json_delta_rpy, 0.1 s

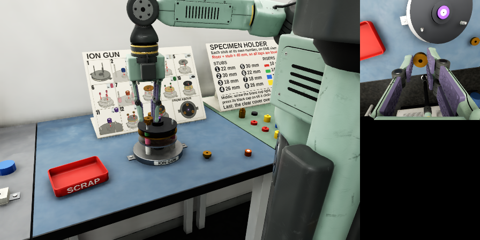R 596 165 163, 0 -1 -100, -6 -100 1, 22. Base. Camera -15 299 418, 86 -31 -40, -34 -94 1

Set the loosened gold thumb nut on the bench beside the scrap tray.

{"arm": {"position": {"x": -8.4, "y": 13.8, "z": -3.5}, "rotation": {"roll": 0.0, "pitch": 0.2, "yaw": -10.8}, "grip": 0.15}}
